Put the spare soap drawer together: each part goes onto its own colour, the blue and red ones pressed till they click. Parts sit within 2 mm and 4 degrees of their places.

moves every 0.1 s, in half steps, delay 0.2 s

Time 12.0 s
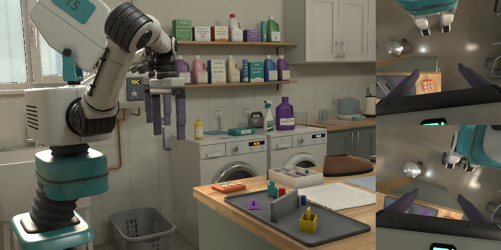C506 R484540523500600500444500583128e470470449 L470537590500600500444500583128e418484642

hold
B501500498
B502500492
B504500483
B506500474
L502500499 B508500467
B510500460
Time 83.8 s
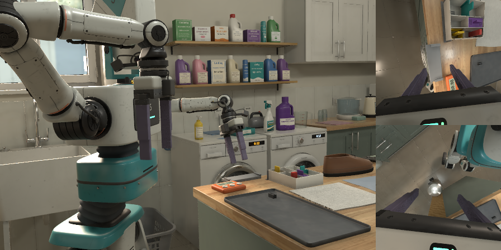C506 R481540458500600500526500597128e417470420 L551585634519592467545462419076e464527670

L493492511463494476500
L493492511461492477500
L492492512463492476500
L492490512464494475500e464558477
L493490513464494475500
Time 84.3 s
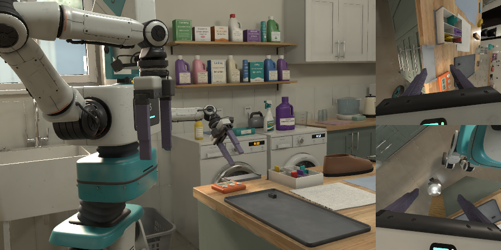C506 R481540458500600500526500597128e417470420 L549583637541568439537426444076e447536668

L491492515464494475500
L490494516464494475500
L491498515464492475500
L490504516466492473500
L491518515471494477500e511564466
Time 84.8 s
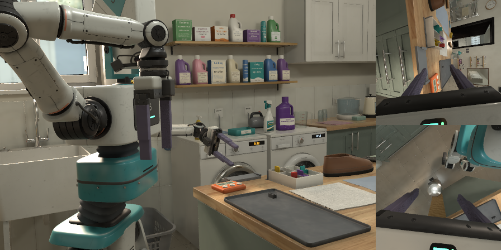C506 R481540458500600500526500597128e417470420 L546581641557531424519405475076e440552661

L494536512479496483500e520556471
L495550507487498490500
L497560502
L500564500499500498500
L500562500
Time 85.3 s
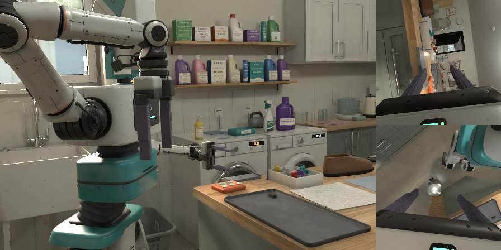C506 R481540458500600500526500597128e417470420 L544588644564501424501400500076e443567653

L500552500
L500536500
L500520500
hold
hold
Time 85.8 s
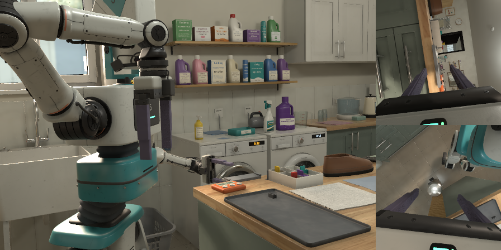C506 R481540458500600500526500597128e417470420 L544603644564499424499400500076e449572650

hold
hold
hold
L500500500500500500460
hold
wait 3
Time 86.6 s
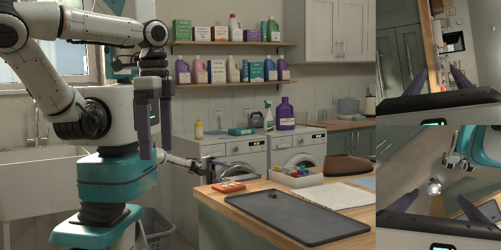C506 R481540458500600500526500597128e417470420 L544603644564500423500400500076e450572650

hold
hold
hold
L502500499
L505500496
L508500491
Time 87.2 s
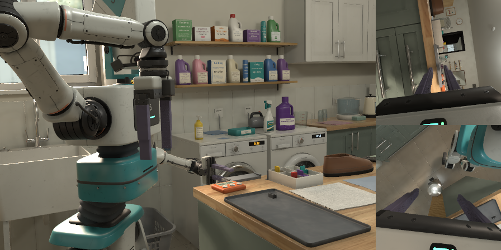C506 R481540458500600500526500597128e417470420 L544603644564500423500400500036e450572650

L512500486
L515500483
L516500482
L516502482
L515502483
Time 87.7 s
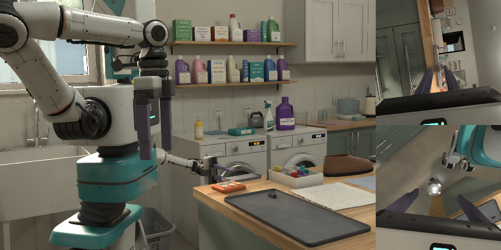C506 R481540458500600500526500597128e417470420 L547603641564500423500400500036e450573650

L512500486
L510498490
L506500495
hold
L500500500
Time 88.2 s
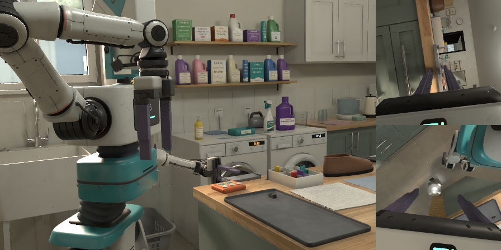C506 R481540458500600500526500597128e417470420 L551604637564500423500400500036e451574649

hold
hold
hold
L500500500501500502464
hold
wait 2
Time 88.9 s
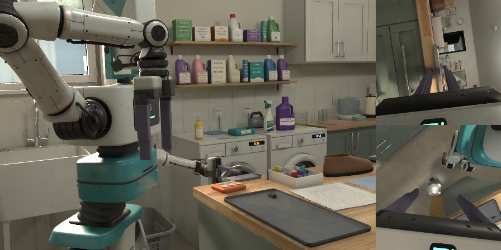C506 R481540458500600500526500597128e417470420 L551604637564501423501400500036e450574649

hold
hold
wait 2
L500496500
L500486500
L500470500
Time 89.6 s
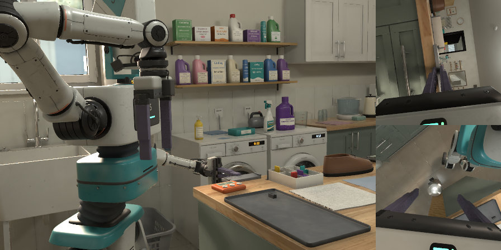C506 R481540458500600500526500597128e417470420 L551604637564501423501400500011e450574649

L500452500
L502440499501500502500e475482510
L504438499507500505500e475472517
L508442501516500510500e480456529
L514448502525502516500e487438538
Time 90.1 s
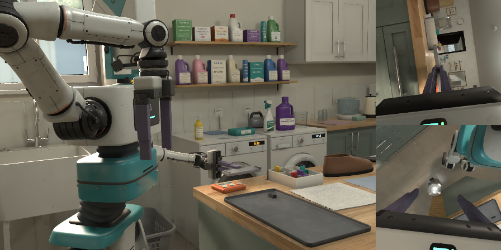C506 R481540458500600500526500597128e417470420 L551594637564502424501400499011e446571651

L520460502532502521500e499428544
L520472502536502523500e506424543
L521480504537502521500e516426539
L521482504537502521500e525428534
L521484504537502521500e531432529
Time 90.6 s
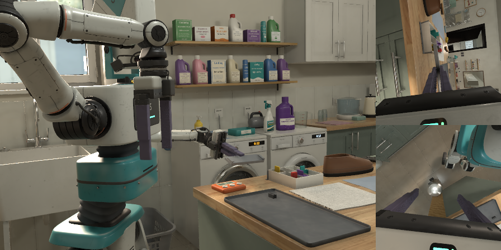C506 R481540458500600500526500597128e417470420 L555581637561532427517405473011e444554661

L519484505539502520500e537436524
L519482508541502519500e545446518
L519482508541502519500
L520482509541500519500
L520482509541500519500
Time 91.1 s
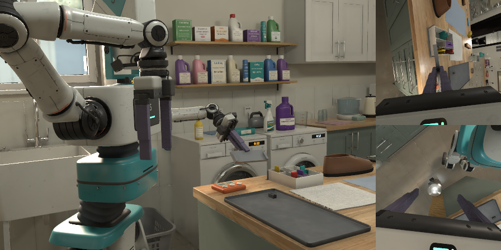C506 R481540458500600500526500597128e417470420 L561577639549567445533427440011e453535669

L519480511541502519500
L520480509542502518500
L526478510542502515500
L530476509542502515500
L542478505540500514500
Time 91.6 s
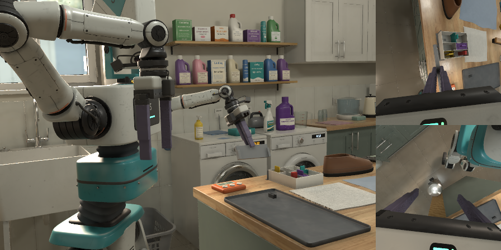C506 R481540458500600500526500597128e417470420 L566571641534591476542462418011e470525670

L554480498534500511500
L567486490526502507500
L576492483515502503500
L576506480507500502500
L566522480e558488461
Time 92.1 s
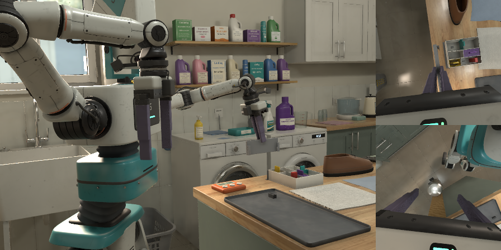C506 R481540458500600500526500597128e417470420 L579566642523597508544497410011e495518662

L550538486e537492473
L529548492e514502489
L513548497e502510499
L503536500e501512502
L500520500
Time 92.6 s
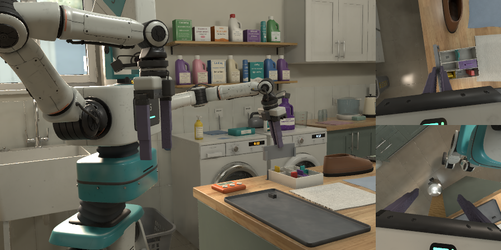C506 R481540458500600500526500597128e417470420 L595573637522597511544501410011e509515653

hold
hold
hold
hold
hold
L500502500
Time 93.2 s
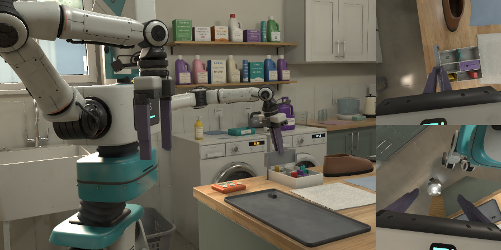C506 R481540458500600500526500597128e417470420 L595578637522597511544500410011e509517654

L500506500
L500512500
L500514500
L500512500
L500510500
L500508500
